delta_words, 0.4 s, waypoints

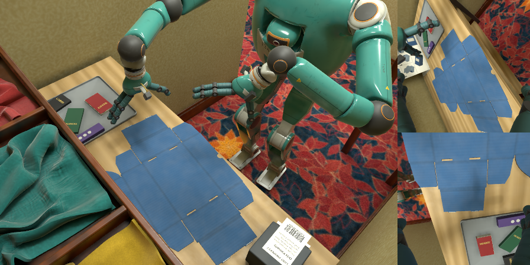R -168 793 744, 0 100 0, -82 0 -58, 126, tips 0 -102 126, 12 102 129, -12 102 129. L 83 715 668, -59 81 1, 81 59 0, 126, tips 0 102 126, 12 -101 129, -12 -101 129. Base. Camera 1669, 2 77 63, 100 -2 0

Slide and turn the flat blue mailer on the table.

R right 2 down 30 away 2t500512510i500487508m500487508 L right 34 down 33 near 11t500488510i500513509m500513509
